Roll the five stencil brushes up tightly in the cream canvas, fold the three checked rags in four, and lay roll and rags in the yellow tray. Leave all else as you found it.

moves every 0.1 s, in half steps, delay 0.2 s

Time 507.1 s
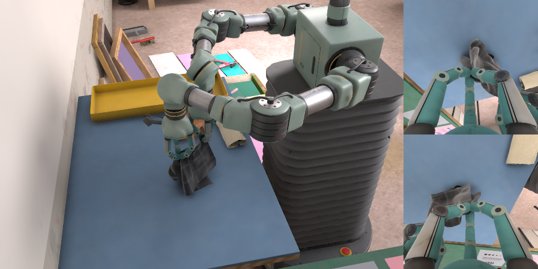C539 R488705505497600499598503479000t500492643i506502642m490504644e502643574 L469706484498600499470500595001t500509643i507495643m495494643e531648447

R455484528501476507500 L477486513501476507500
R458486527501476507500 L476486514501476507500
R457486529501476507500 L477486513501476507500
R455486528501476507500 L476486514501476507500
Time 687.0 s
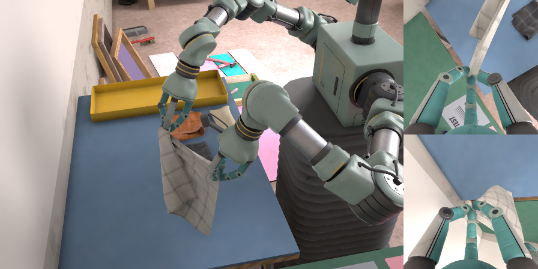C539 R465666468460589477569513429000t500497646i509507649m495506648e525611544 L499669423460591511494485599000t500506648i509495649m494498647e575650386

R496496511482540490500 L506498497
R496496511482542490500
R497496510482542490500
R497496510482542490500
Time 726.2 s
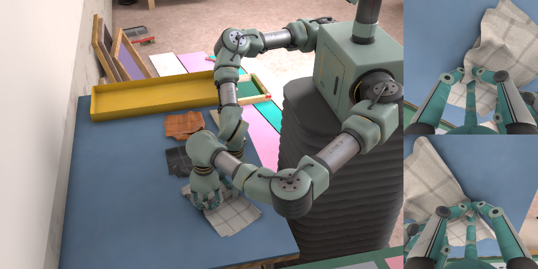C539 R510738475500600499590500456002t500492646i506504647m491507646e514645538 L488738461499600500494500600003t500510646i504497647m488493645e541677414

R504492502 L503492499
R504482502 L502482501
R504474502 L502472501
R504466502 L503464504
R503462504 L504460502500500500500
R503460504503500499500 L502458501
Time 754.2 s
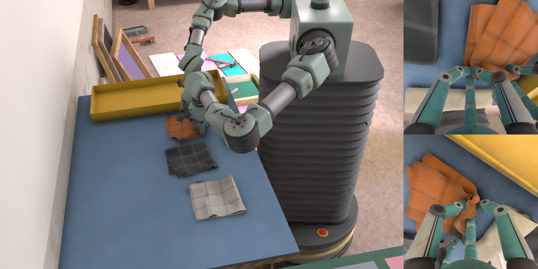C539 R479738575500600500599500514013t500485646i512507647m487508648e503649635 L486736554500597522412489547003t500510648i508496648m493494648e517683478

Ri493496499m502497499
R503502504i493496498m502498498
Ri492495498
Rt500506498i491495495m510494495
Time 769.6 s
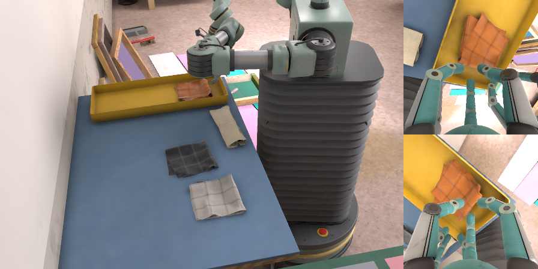C539 R491717638469595495591531527030t500477647i520512647m480511647e527628701 L497717615466592518415462536030t500523647i520488647m480488646e491657540

hold
hold
L495498497498504499500t500502500i502499500m498499500
L485498494495508497500
L473500492491516495500
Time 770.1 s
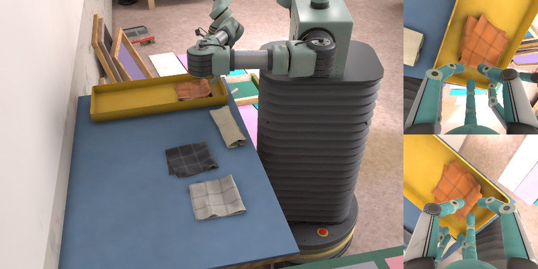C539 R491717638469595495591531527030t500477647i520512647m480511647e527628701 L497716615466592518415462536030t500523647i520488647m480488646e491657540

L463500489488520493500
L453502486487526491500
L449502485485528490500
L447504485485530490500
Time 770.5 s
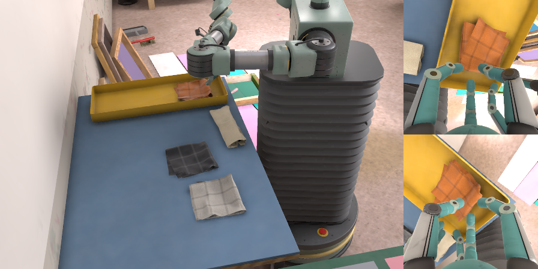C539 R491717638469595495591531527030t500477647i520512647m480511647e527628701 L492717614471595515418467546034t500525647i522487647m478487646e491656538

L447502485485532490500
L445504484486532488500
L447504485488532489500
L450510486488532489500
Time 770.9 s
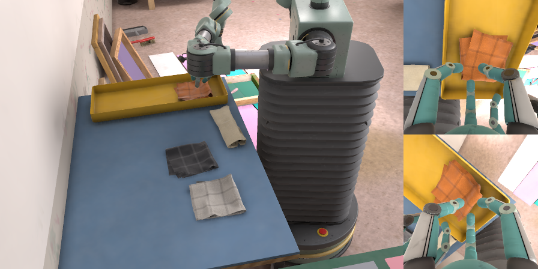C539 R491717638469595495591531527030t500477647i520512647m480511647e527628701 L482718611480597511426478564034t500525647i522487647m478487647e491654535

L455516487490532490500
L461524488490534490500
L466530491491534491500
L470534493491536491500
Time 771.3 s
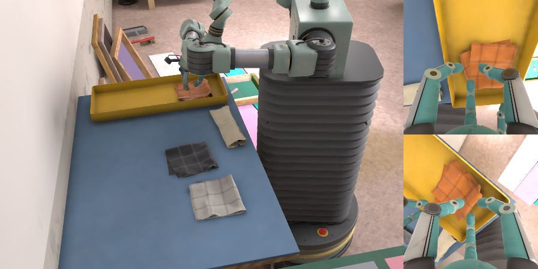C539 R491717638469595495591531527030t500477647i520512647m480511647e527628701 L473721609489599506439489578034t500525647i522487647m478487647e491653536

L471534491493534492500
L474530490492530493500
L479526493494526494500
L485520494496520495500
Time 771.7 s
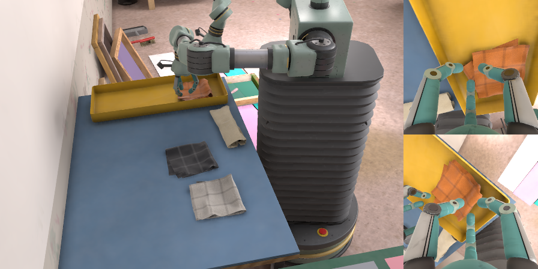C539 R491717638469595495591531527030t500477647i520512647m480511647e527628701 L467727607497600503457496590034t500525647i522487647m478487647e491655539

L489514496497514496500
L493506496499508497500
hold
hold
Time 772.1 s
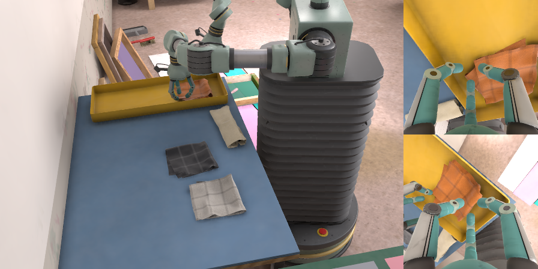C539 R491717638469595495591531527030t500477647i520512647m480511647e527628701 L464731607500600500468500595034t500525647i522487647m478487647e491657543

hold
L504500497
L504504497
L504512497
L502516496
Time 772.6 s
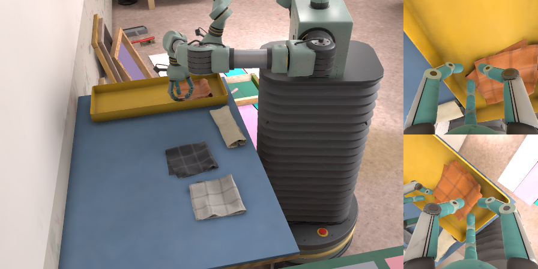C539 R491717638469595495591531527030t500477647i520512647m480511647e527628701 L464731607500600500468500595034t500525647i522487647m478487647e491657543

L501516498
L501514498501500503500
L503512499
L504508497
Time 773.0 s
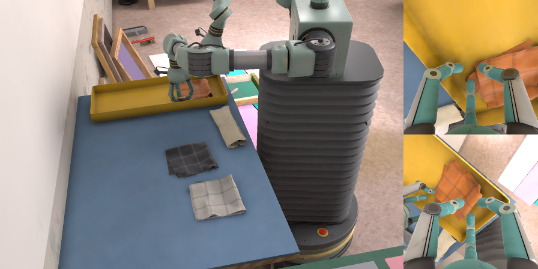C539 R491717638469595495591531527030t500477647i520512647m480511647e527628701 L464734607500600500468500595034t500525647i522487647m478487647e491659543

L502504496
hold
hold
hold
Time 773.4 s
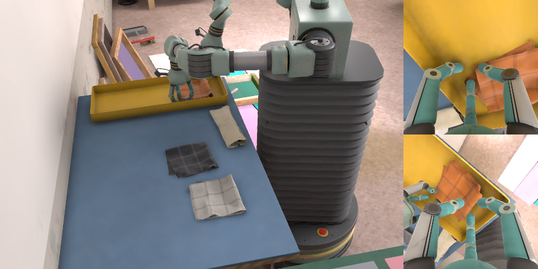C539 R491717638469595495591531527030t500477647i520512647m480511647e527628701 L464736606499600500468500595034t500525647i522487647m478487646e491661543

hold
L503498499
L503500499
hold
L503502499
hold
L502502496
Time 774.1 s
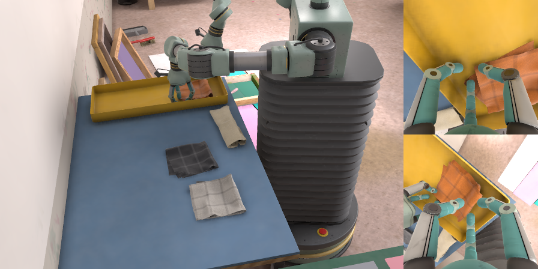C539 R491717638469595495591531527030t500477647i520512647m480511647e527628701 L464737607499600500468500595034t500524647i522487647m478487646e491661543

Lt500501500
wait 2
L503500499496500503500t500492500i493505500m507504500
L503502504492500507500t500489500i490506500m510506500
L502502505488500509500t500488500i489506500m510506500
L502502505t500497499i495503498m504502499
L500502504t500492496i488507493m511507494
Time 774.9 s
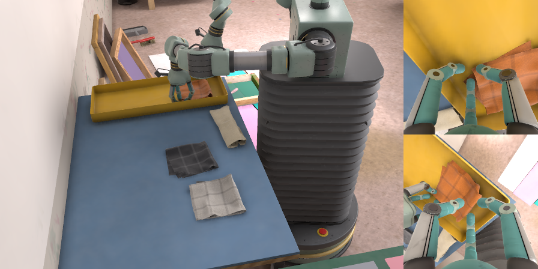C539 R491717638469595495591531527030t500477647i520512647m480511647e527628701 L464737607498600499468501595022t500518646i517490647m483490646e491661544

R501498498 L500502504t500487494i482510489m517511490
L500500504t500487494i484509490m516510490
L500500504
L500500504m512508492
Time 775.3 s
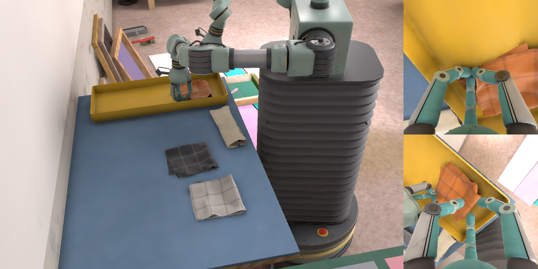C539 R491717638469595495591531527030t500477647i520512647m480511647e527628701 L463737608495600495468503595000t500509644i506497643m493496643e492660548

L500502504
L501502503
L502502501
hold
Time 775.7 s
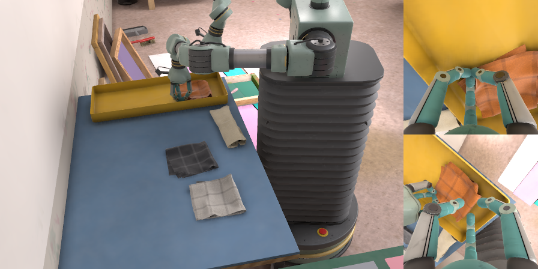C539 R491717638469595495591531527030t500477647i520512647m480511647e527628701 L463737609495600495468503595000t500508644i506496643m494495643e492660549

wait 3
L503496499
L504494500
L507490499
L508484498
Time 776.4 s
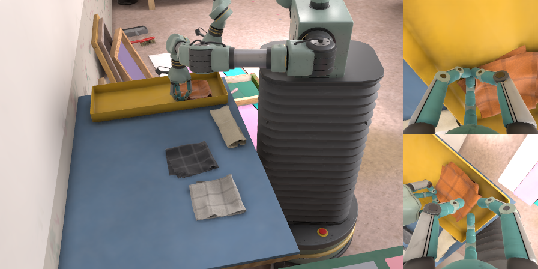C539 R491717638469595495591531527030t500477647i520512647m480511647e527628701 L463737610495600495468503595000t500508644i506496643m494495643e492660550

L509478496
L510476494
L511476492
L511476492
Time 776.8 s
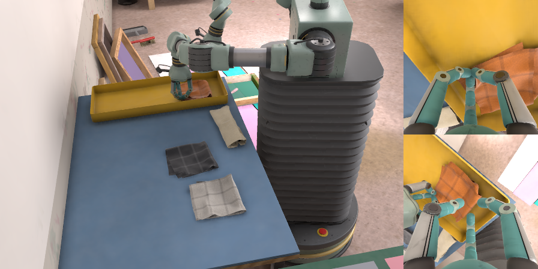C539 R491717639469595495591531527030t500477647i520512647m480511647e527628701 L464735610495600495468503595000t500508644i506496643m494495643e492659549

L509478491
L510482494
L507486495
L506488497
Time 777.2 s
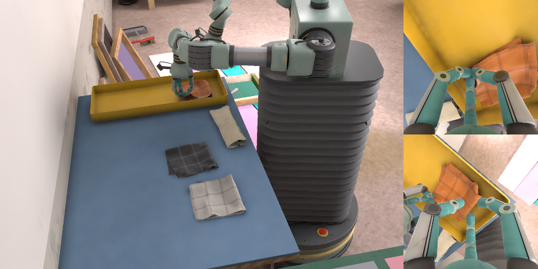C539 R491717638469595495591531527030t500477647i520512647m480511647e527628701 L465731609495600495468503595000t500508644i506496643m494495643e492656547

hold
hold
hold
L503498495500498500500
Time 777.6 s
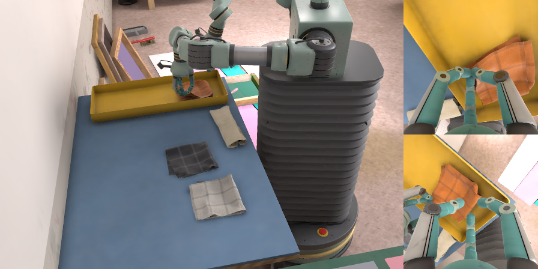C539 R491717638469595495591531527030t500477647i520512647m480511647e527628701 L466730608495600495468503595000t500508644i506496643m494495643e491655546

L507498492500496500500
L510498490500490500500
L512500486500486500500
L515502485500484500500
L515504485500484500500
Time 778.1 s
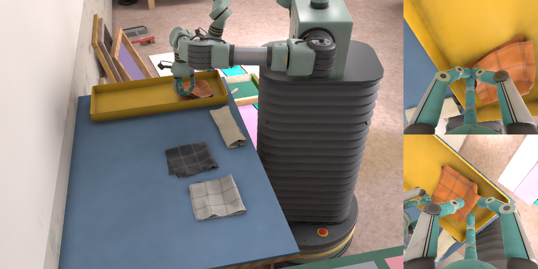C539 R491717638469595495591531527030t500477647i520512647m480511647e527628701 L467730607495600494465504594000t500508644i506496643m494495643e491655546

L513510489500486500500
L509514491500488500500
L506516494500492500500
L505514496
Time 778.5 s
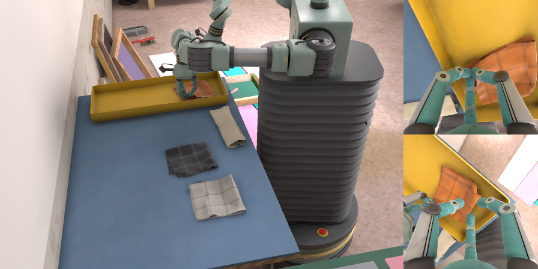C539 R491717638469595495591531527030t500477647i520512647m480511647e527628701 L469731605496600494456504590000t500508644i506496643m494495643e491655543

L504510497502496501500
L504506497
hold
L501500498500500500500
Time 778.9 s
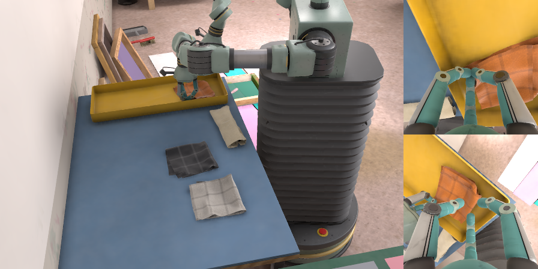C539 R491717638469595495591531527030t500477647i520512647m480511647e527628701 L469734605496600494453503588000t500508644i506496643m494495643e491658543

L501498498
hold
hold
L500496500
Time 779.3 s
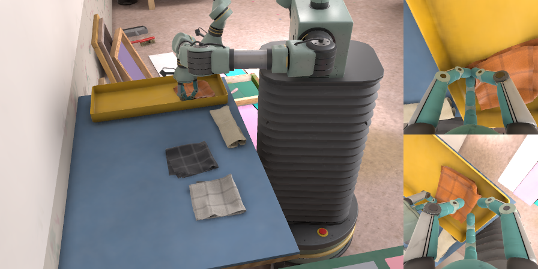C539 R491717638469595495591531527030t500477647i520512647m480511647e527628701 L469735605496600494453503588000t500508644i506496643m494495643e491658543

L496496503
L493498505
L493498505
L496498503
hold
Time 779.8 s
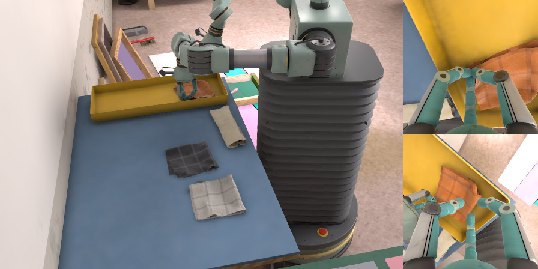C539 R491717638469595495591531527030t500477647i520512647m480511647e527628701 L468735606496600494453503588000t500508644i506496643m494495643e491658544

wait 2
Lt500492496i489506493m510507493
Lt500500499i498501498m502502498
Lt500509502i508495502m492496502
Lt500512502i512493503m489494503
Lt500511502i512493503m489494503
Lt500505501i507496502
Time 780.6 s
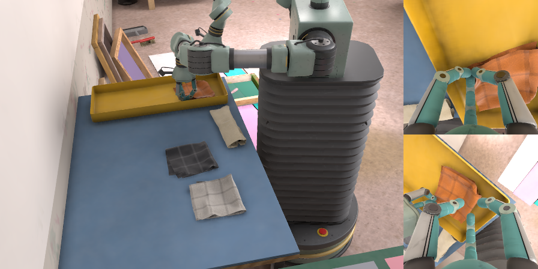C539 R491717638469595495591531527030t500477647i520512647m480511647e527628701 L468735606496600494453503588003t500511644i507496643m492495644e491658544

Lm497499501
hold
hold
hold
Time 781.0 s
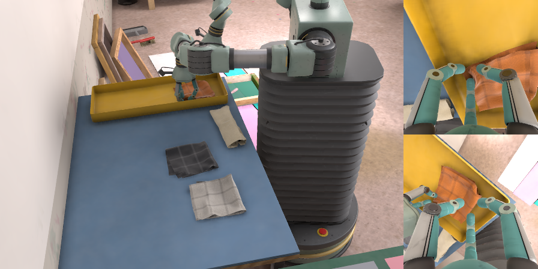C539 R491717638469595495591531527030t500477647i520512647m480511647e527628701 L468735606496600494453503588027t500521646i518489647m481489647e491658544

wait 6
L502492496
L500486496
L498476495
L498470492
L498464492
L499460493
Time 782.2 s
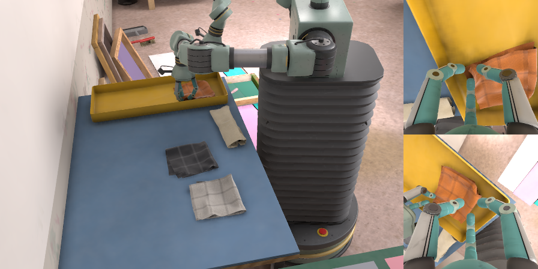C539 R491717638469595495591531527030t500477647i520512647m480511647e527628701 L467732606496600494453503588027t500521646i518489647m481489647e491657544

L499458493
L501458494
L501458494
L500456496
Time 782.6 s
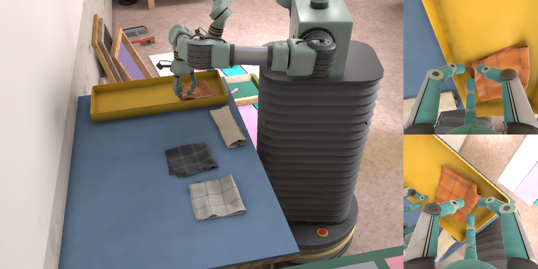C539 R491717638469595495591531527030t500477647i520512647m480511647e527628701 L467727605496600494453503588027t500521646i518489647m481489647e491652543

L500462496
L500466496
L502474496
L502480496
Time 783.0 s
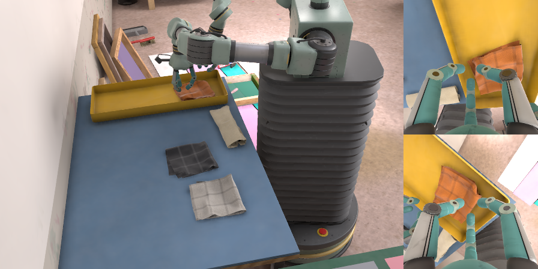C539 R491717638469595495591531527030t500477647i520512647m480511647e527628701 L467719604496600494453503588027t500521646i518489647m481489647e492648542

hold
hold
hold
hold
